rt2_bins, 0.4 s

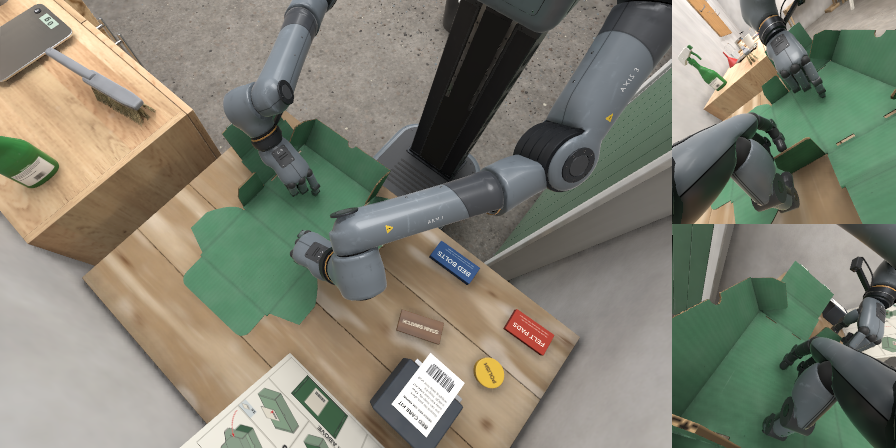R 525 -108 18, 0 1 -100, 13 99 1, 46, tips 16 3 123, 27 88 125, 6 44 74, -13 40 65. L 633 56 45, 0 0 -100, -13 99 0, 16, tips 18 -22 107, 26 -67 109, 6 -44 75, -13 -40 67. Base. Camera 733 213 754, -24 -24 -94, -67 75 -2

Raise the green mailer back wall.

0 128 128 128 128 128 128 131 128 128 128 128 128 128 128 128 128 128 128 128 128 128 128 128 128 128 232 128 124 128 128 133 128 128 128 128 128 128 128 128 128 128
